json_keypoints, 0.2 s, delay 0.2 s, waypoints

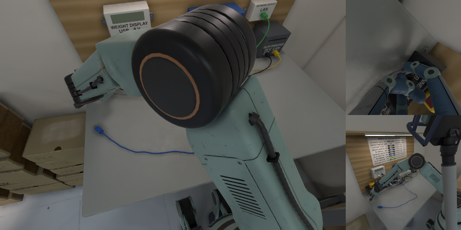R 575 328 880, 71 -1 -71, 71 -1 71, 20, tips 0 28 103, 12 1 146, -12 2 147. Base. Head -15 56. Camera 54 192 1371, 54 -14 -83, -26 -97 0
{"arm": {"points": [490.0, 329.4, 965.2, 560.7, 328.0, 866.3, 588.8, 327.4, 894.3], "thumb": [0.0, 28.3, 102.6], "index": [12.5, 1.4, 146.1], "middle": [-12.4, 2.2, 146.9]}, "base": [0.0, 0.0, 0.000], "head": [-0.259, 0.976]}

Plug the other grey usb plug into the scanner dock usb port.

{"arm": {"points": [498.3, 329.3, 966.4, 574.6, 328.0, 873.0, 591.7, 327.6, 890.1], "thumb": [0.0, 28.5, 101.6], "index": [5.5, 6.3, 145.1], "middle": [-3.2, 4.1, 143.8]}, "base": [-0.3, 0.1, 0.000], "head": [-0.256, 0.974]}
